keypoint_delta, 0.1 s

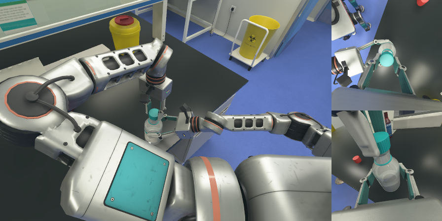R -4 673 455, -87 46 20, 23 0 97, 78. L -6 569 455, 0 100 0, -84 0 55, 44. Camera 769, 5 77 63, 100 -7 0

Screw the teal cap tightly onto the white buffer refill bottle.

R500501500501500510497500491 L500500500508500495491500506
